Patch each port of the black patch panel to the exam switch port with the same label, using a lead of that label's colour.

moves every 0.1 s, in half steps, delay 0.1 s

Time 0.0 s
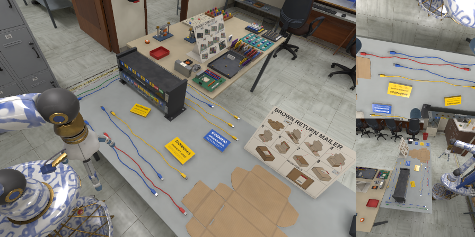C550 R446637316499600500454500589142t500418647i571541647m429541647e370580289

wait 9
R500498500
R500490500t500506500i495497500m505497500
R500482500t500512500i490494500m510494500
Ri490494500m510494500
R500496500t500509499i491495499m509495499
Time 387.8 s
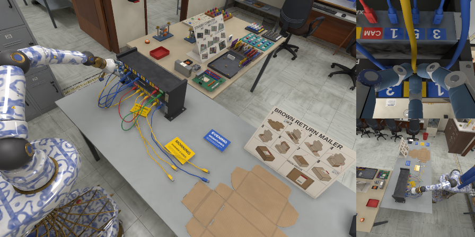C550 R427690500550567555457464583003t500488646i508505647m493504645e357614402

R504502503t500518490i478487483m518490486
R509502509t500514492i481489485m514491489
R512502514t500515491i480489484m516490488
R516504518t500497502i501501501m499501504
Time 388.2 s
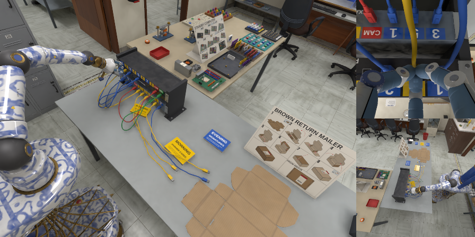C550 R426689501550567555457464583000t500492645i507503646m497502643e357614402

R517504521i501502501
R517504523t500498501m499500503
Rm504498500
R514508516i498500499m505497499
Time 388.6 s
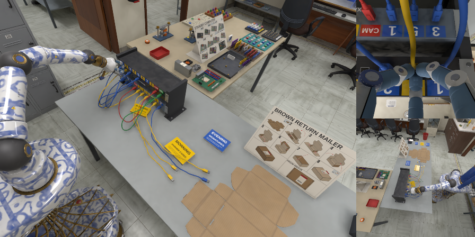C550 R427689502550568554458464583002t500489646i510504647m495503647e358616403

Rt500505498i492497496m508496495
R514508514m507496495
hold
R509506511t500502499i497499498m502498497
R503506505t500496501i503503500m494503499
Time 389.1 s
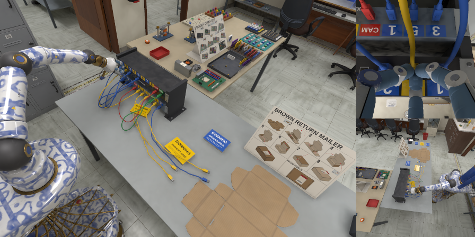C550 R427689502550567554458464583000t500489645i508503646m496502647e358616404

R495502493t500492501i508506500m488507500
R483496479500500500500t500491502i508506501m488507501
R468484467500504500500t500492502m491505501
R459470458500510500500t500498501
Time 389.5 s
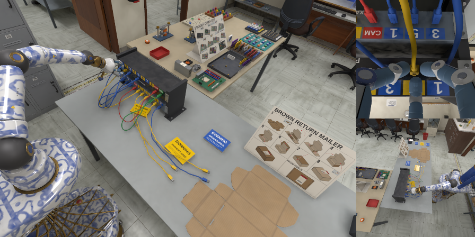C550 R425689499550567554458464583018t500482646i515508646m487508646e356614402

R460460454500514502500e430488468
R463454448500520502500e426492464
R480462439498524502500t500501499
R506474430498526502500
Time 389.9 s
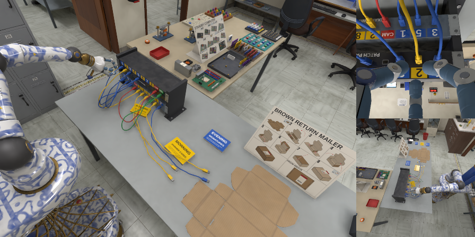C550 R416680488555568548468463588022t500481647i516510647m484509646e342610395

R536490416498528502500
R558504405498530502500
R571512399498532502500
R575514395498532502500
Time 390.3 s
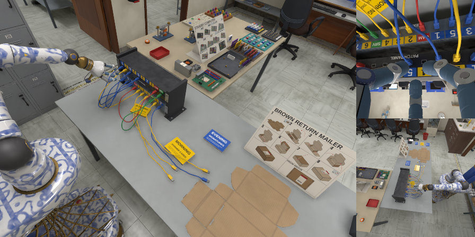C550 R425679469563569535488464592021t500481646i516510647m484510646e336607389

R573512397498532502500e504502503
R573514395498532502500e507504507
R565516394498530502500
R560520389498530502500
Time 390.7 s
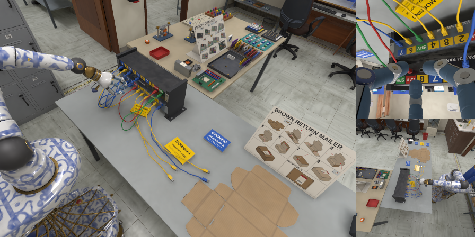C550 R441682446568570520509465593021t500481646i516510647m484510646e337605389

R550526386498530502500
R546532387500530502500
R553534392499530504500
R564536402499530504500
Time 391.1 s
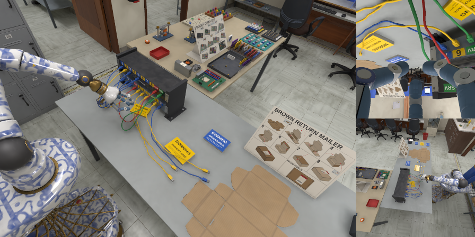C550 R452688421570572505530465589021t500481646i516510647m484510646e342603390

R579540414500532502500
R590540422500532502500e582532548
R589538423499530504500
R588536415500530502500
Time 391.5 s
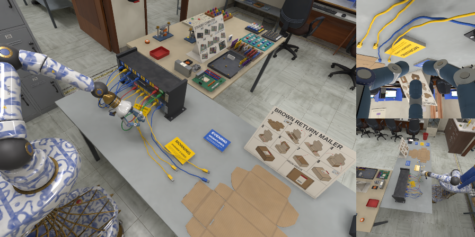C550 R470696402567573488551466579021t500481646i516510647m484510646e356606398

R579534408500530502500
R574532401502530502500
R572528401502530502500
R570526403502530502500
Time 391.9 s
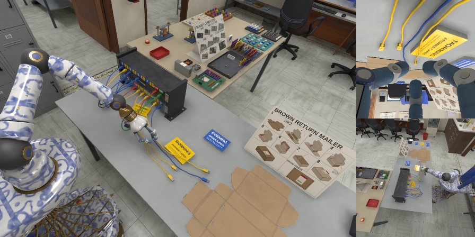C550 R487704381562574474568467565021t500481646i516510647m484510646e378611403

R570524401502530502500
R570526401502528502500e596536489
R565532408502528502500e590548488
R555536425502526500500
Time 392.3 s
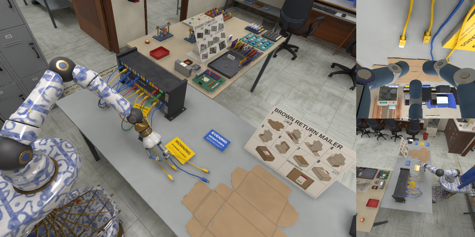C550 R502710359553576462582468548021t500481646i516510647m484510646e400618402

R538544447500522500500
R520548470500518500500
R508540489502512500500
R502526498502508500500
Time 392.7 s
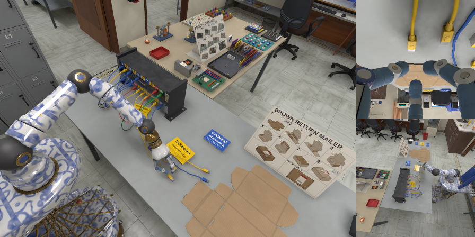C550 R509720349545576454588468534021t500481646i516510647m484510646e413630401

R500512500
hold
hold
hold
R503508494
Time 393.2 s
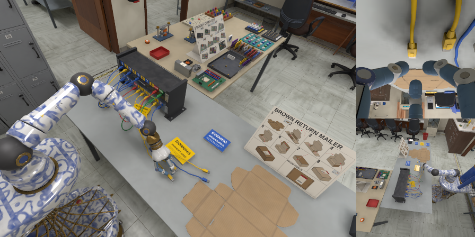C550 R509722349544577453589468532021t500481646i516510647m484510646e414633401

R506516487500502500500
R508524483500504500500
R508528485500504500500
R505526491
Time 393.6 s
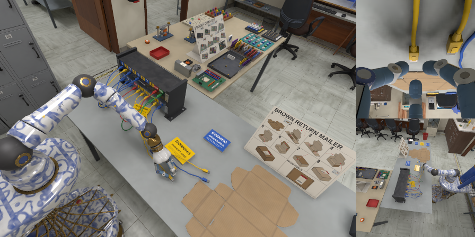C550 R510726346543577453590468530021t500481646i516510647m484510646e417636400

R501524496
R500518500
R500512500
Rt500498501
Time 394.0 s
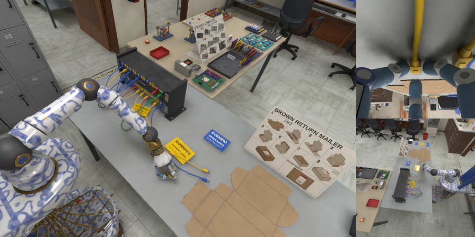C550 R510731345543577452590468530021t500482646i516510647m484510646e419639399

Rt500500501i499498500m502499500
Rt500502501i497496500m504498500
hold
Rt500497501i501499500m504497500
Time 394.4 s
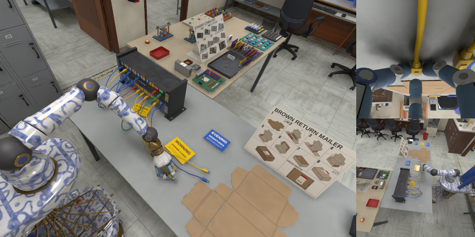C550 R510731345543577452590468530016t500486645i514510646m486508647e419640399

Rt500496501m504497500
Rm504497500
Rm504498500
Rm505498500
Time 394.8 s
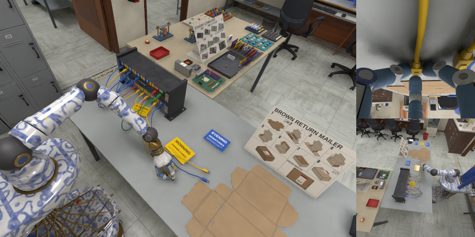C550 R510731345543577452590468530012t500485645i514510646m490505647e419640399

Rm505498500
Rm501499500
Rt500503499i493495496m508495494
Rt500502499i494495497m506496495
hold
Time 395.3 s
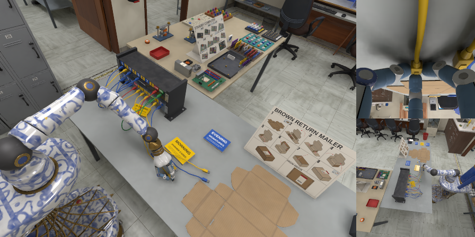C550 R510731345543577452590468530009t500486645i513509645m494504646e419640399

R500492500t500503499i494495497m505497497
R500480500t500504499i493495497m506497497
R500470500t500506498i493494496m506497497
R500464500i492494496
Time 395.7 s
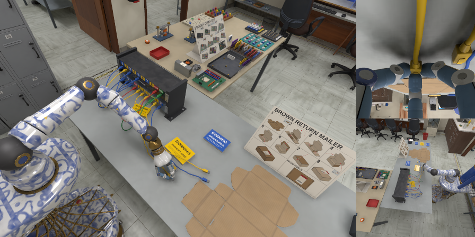C550 R510728345543577452590468530007t500485645i512508645m495502645e419638399

R500464500t500508497i491493495m507496496
R500470500t500508496i490492494m508496495
R500480500t500509495i489491493m509495494
Rt500509495i488491493m510494494
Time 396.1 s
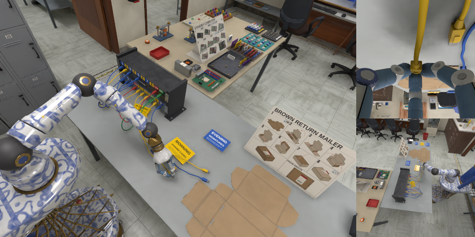C550 R510722345543577453590468530006t500486645i512508645m495502645e417633399

hold
hold
R490492501500502500500
R475484503
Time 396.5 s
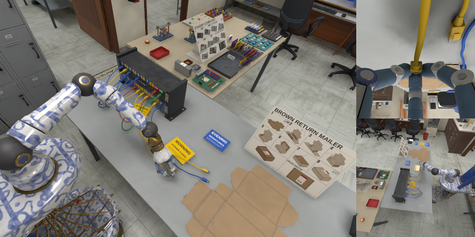C550 R510721345543577452590468530006t500486645i512508645m496502645e417633399

R445478505500504500500i489490492m508495494e453482520
R417478505500508500500
R396484508500510500500t500510495i488489492m509494494
R384496508500512500500t500512494i486488491m511493492
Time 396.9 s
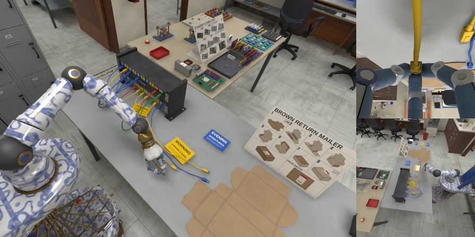C550 R496716346541577451591467526006t500486645i512508645m496502645e407628403

R376502509498512502500t501514493i485487490m513492491
R373502511498512502500t501515492i484486489m514492490
R371502516500512502500
R371502525500510502500i484486488e374508507
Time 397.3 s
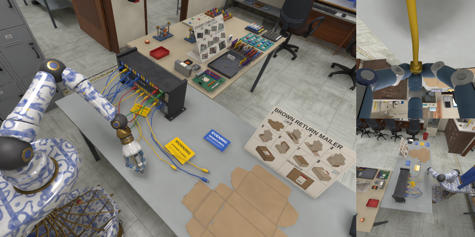C550 R469716349538576448593467519005t500486645i512508645m496502645e386624408

R380500538e363514497
R384498549e357514484
R383496557e357514468
R387496561e365510455
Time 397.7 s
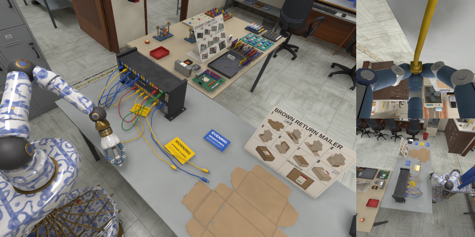C550 R443716357536576447593468517005t500487645i512508645m496502645e356626407

R388496563e374510446
R388496565e383506437
R392494566500498502500t501515492i485485489m513492491e404502434
R394492568500494502500e413498429
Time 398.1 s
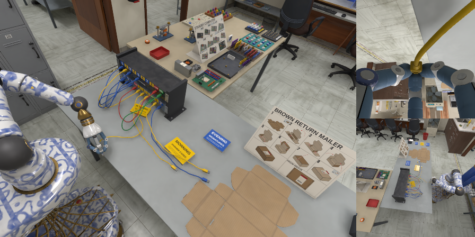C550 R419715371536576447593467517005t500487645i512508645m496502645e329628395

R401488577500484502500e429496432
R407484588500474502500e439496433
R412480595500466500500
R420480598500462500500t501515491i484485488m511492491
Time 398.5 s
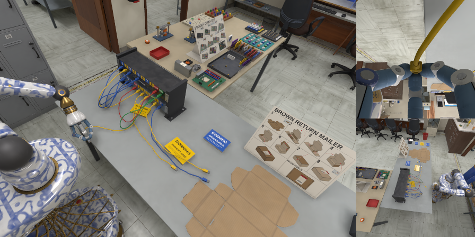C550 R399712389544576453590468531005t500486645i512507645m496501645e312628380

R424478599500460502500
R430476599500458502500e479494465
R450470596500454500500e485500476
R477464594500450498500e496490487
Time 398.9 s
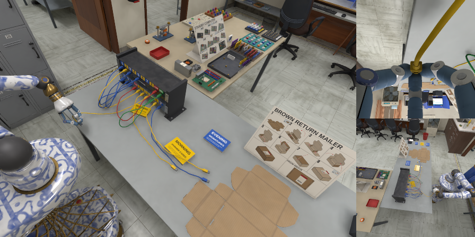C550 R383707410556576468576468557005t500487644i512508645m496501645e306626370

R516456589500446498500t501515491i484484487m511493492e510474501
R547450583498444498500e517466508
R566450580499444496500
R576452581501442494500
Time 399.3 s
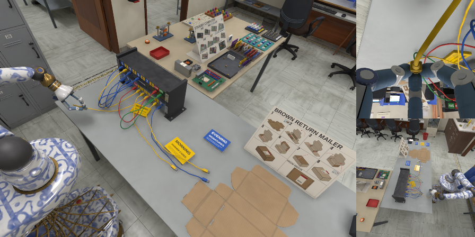C550 R388697430565575491548468582005t500487644i512507645m496501645e307622370

R584456582501442494500t501515492m510493493
R587458585501444494500t501515491
R585464584503446494500t501515491m509493493
R587466587503446494500t501516491
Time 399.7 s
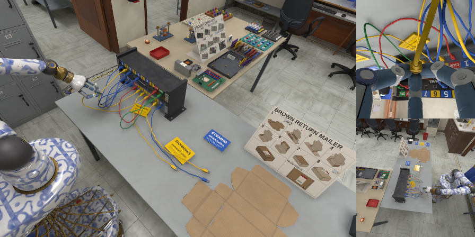C550 R406688449566573518509468594005t500487644i512507645m496501645e318611377

R589468587503446494500t501515491
R589470585503446496500t501515491
R584478580503452496500t501515491i484483487
R577492573505464497500t501515492m509494494
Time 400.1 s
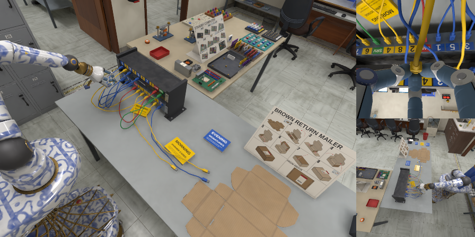C550 R424682468556571543472468590005t500487644i512507645m496501645e342597385

R562514563504478499500t501515492m508494494
R551530552502488500500t501515492
R543534542502494500500t501516491
R536528533t501516491
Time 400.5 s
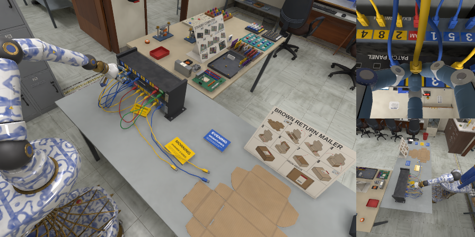C550 R436686482550570551459467585005t500486644i512507645m496501645e364597393

R523518523t501516491
R514508512t501516491m507494495
Rt501513493i487485489m504496497
R502500500t501510495i490487492m502498499
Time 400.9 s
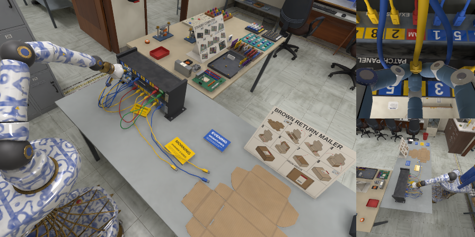C550 R441689486550569552458466585005t500486644i512507645m496501645e370602397

Rt501511494m502498498
Rt501512494
R502500500t501512493
R506500503502498500500
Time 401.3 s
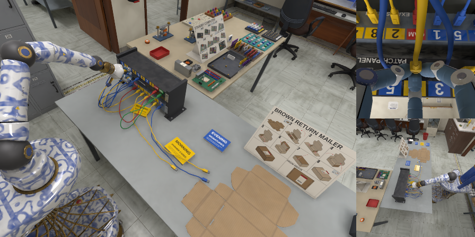C550 R441689486550569552458466584006t500486644i512507645m496501645e370602397

R509502509506498499500
R514502514508498499500
R516500516508498499500
R516498514
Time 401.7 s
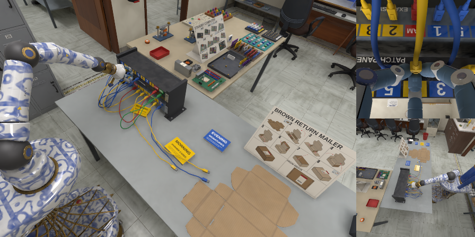C550 R443689489549567556457463582006t500486644i512507645m496502645e372602398

R513500512
R509500511
R507500509t501513493i487485490m504497498
Rt501515492i485485488m506496497
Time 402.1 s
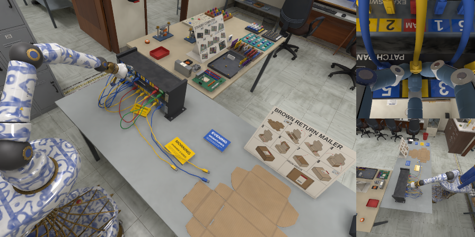C550 R445689491549566557457462582005t500486644i513507645m496501644e375604399

R505502505500500498500t501517491i483484486m507495495
Rt501516492m507495496
Rt501515492i483484487m506495496
Rt501515492
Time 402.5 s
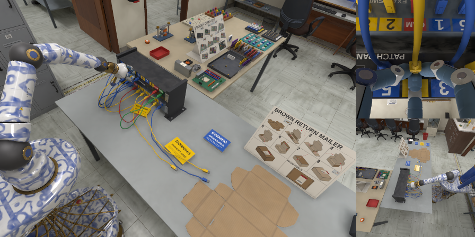C550 R445689491550566557457462582005t500486644i513506645m497501644e375604399

Rt501512494i487489491m504497497
R502502502t500504498i496496497m501499499
R500502500t500499500i501500500m499500500
R498502498i501500500m499501500
R497502495t500499500i501500500m498501500
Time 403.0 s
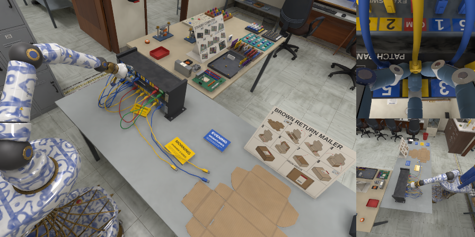C550 R445689491550566557457462582007t500485644i514507645m496501645e375604399

R489502488
R482502481
R480500481
R486502486m502499499
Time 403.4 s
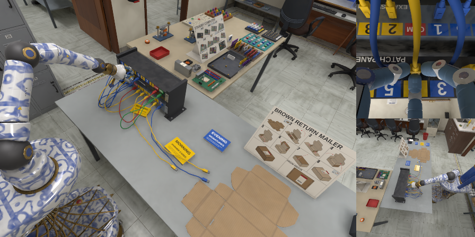C550 R443690488550566557457462582010t500484644i514508645m493503645e373603398

R493502493
Rt500501500i499499500m502499499
Rt500503500
R500500500i499498500
Rt500498502i500501501m499502501
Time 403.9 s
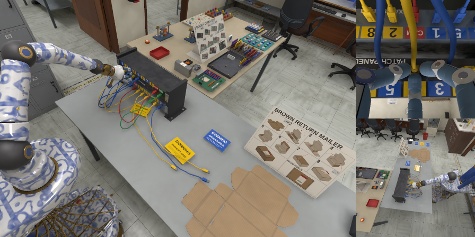C550 R441690487550566557457462582009t500485644i514507645m493503645e371602397

Rt500500502i498500501m498502501
Rt500501502
Rt500503501i497499501
Rt500504501i497498501
Rt500499500i496498501
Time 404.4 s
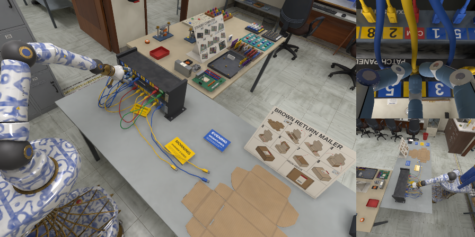C550 R441690487550566557457462582008t500486647i512507646m492504646e371602397

Rt500499500i495498500
Rt500503499i498499499m501500500
Rt500514494i486492490m513493492
Rt500520489i479488483m521488485
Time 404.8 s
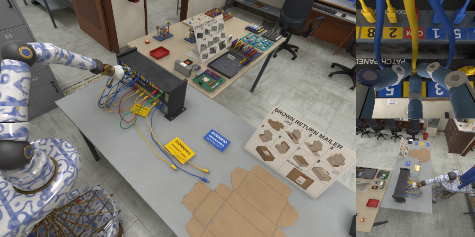C550 R441690487550566557457462582006t500486647i509505647m492504646e371602397

Rt500514493i484491489m515492490
R505502505t500507497i491494495m506496497
R509502509i492495495m504497497
R512502514i490495494m506496496
